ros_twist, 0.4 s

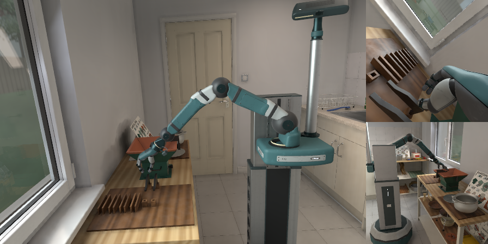R 32 -699 143, -12 -10 -99, 11 -99 8, 22, tips 15 28 124, 21 65 125, 4 65 125. Base. Camera 1148 -372 668, -97 -10 -23, -9 99 -6

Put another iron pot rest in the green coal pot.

twist: {linear: {x: -0.004, y: 0.001, z: -0.093}, angular: {x: 0.00, y: 0.00, z: 0.00}}
gripper: {position: 0.021}
thumb: {thumb_x: 0.000, thumb_y: 0.000, thumb_z: 0.000}
index: {index_x: 0.000, index_y: 0.000, index_z: 0.000}
middle: {middle_x: 0.000, middle_y: 0.000, middle_z: 0.000}
cmd_vel: {linear: {x: 0.000, y: 0.000}, angular: {z: 0.000}}
